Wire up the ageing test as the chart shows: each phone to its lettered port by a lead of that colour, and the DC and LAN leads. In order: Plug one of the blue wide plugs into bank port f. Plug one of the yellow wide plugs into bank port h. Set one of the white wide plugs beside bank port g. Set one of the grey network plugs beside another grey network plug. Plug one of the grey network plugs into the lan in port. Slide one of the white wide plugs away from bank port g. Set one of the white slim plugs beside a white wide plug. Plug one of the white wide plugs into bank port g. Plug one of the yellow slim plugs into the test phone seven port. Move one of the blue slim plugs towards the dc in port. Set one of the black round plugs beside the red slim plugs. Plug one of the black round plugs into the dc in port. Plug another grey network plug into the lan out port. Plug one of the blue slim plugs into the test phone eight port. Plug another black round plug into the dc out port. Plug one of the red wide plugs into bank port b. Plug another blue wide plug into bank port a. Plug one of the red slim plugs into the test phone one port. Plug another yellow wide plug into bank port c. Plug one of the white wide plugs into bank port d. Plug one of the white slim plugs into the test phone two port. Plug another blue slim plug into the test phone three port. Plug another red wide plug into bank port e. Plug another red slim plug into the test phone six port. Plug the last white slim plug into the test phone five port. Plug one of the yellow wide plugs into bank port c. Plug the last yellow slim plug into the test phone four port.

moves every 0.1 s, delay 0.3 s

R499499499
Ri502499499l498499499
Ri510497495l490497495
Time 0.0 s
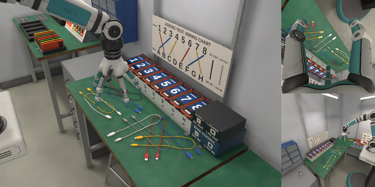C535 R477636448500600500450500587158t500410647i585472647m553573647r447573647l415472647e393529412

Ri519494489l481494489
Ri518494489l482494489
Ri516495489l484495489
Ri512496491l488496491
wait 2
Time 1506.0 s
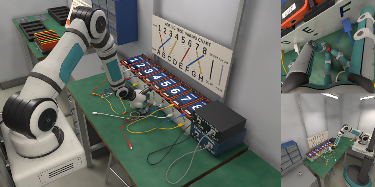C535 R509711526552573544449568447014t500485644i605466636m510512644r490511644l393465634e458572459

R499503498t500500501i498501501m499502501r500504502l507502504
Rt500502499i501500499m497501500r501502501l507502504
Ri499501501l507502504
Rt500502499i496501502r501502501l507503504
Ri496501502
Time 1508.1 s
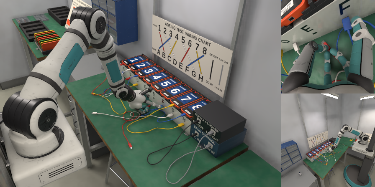C535 R508711525552573544449568447008t500488643i589471645m510508643r492508643l407469643e458573459

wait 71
R500502499500500501500t500501499m497501500r502502500
R500502499499501502500
R501502499498501502500t500501500
R501502500498501502500r501502501
R501502500498501502500
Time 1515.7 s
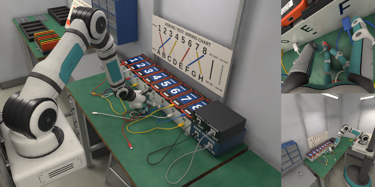C535 R508712525551574544448567447007t500489643i589471645m509507643r492507643l407469643e458573459

R501502500497501502500t500501500
R501502500498501502500
Rr501501501
R500502499499501501500m497501500
hold
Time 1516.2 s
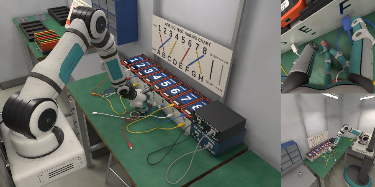C535 R509712526549578540444562445005t500490643i590471645m509507643r493507643l407470643e458572459

R500502499500500500500t500501500
hold
hold
hold
Rm496501501
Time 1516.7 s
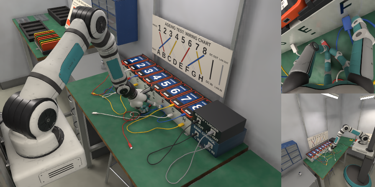C535 R509712526548579539444561445004t500491643i590471645m509506643r494507643l407470643e458572459

Rr501501501
Rt500501500m496501500
hold
Rt500501500m496501499r501501500
Rt500501500
Rr502501500
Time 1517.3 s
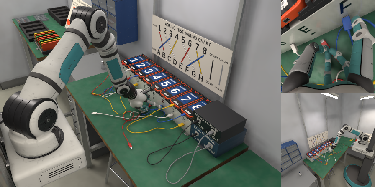C535 R509712526548579539444561445002t500491643i590471645m509506644r494506643l407470643e458572459

hold
Rm496501500
hold
hold
Rt500501499r502500500
hold
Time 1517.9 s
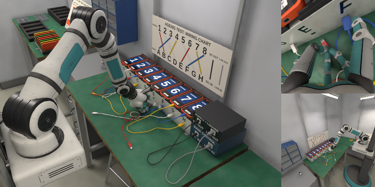C535 R509712526548579539444561445002t500492643i590471645m508505644r494506643l407470643e458572459

hold
Rt500501500m496501499
hold
hold
hold
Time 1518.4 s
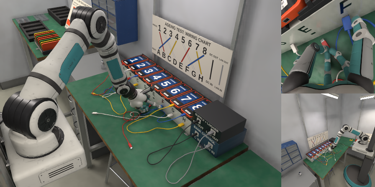C535 R509712526548579539444561445001t500492643i590471645m508505644r494506643l407470643e458572459

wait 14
R501500499
R501499499
R500497499m496500500
R500496499
R500494499t500501499
R500493498501501499500m496499499r503499499
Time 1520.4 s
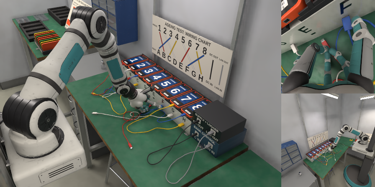C535 R509712526548579539444561445001t500493643i590471645m508506644r494506644l407471643e458572459

R500491498
R499489499502501499500t500501500
R499489499502501499500
R497491498502501499500
R496491499502503499500t500502499m496499498
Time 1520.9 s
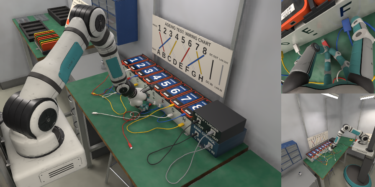C535 R509709526549578539444562445001t500493643i589471645m507506645r493507644l409472644e457570458

R495491501503505498500
R494493502503506498500
R493494502503507499500
R494495501503508500500
R496496500502507500500
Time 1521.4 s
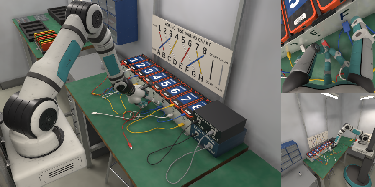C535 R507704526552575540443566451001t500493643i589471645m507506645r493507644l410471645e455567457

R497497500501504499500
R499498499
R500499499500500500500
hold
hold
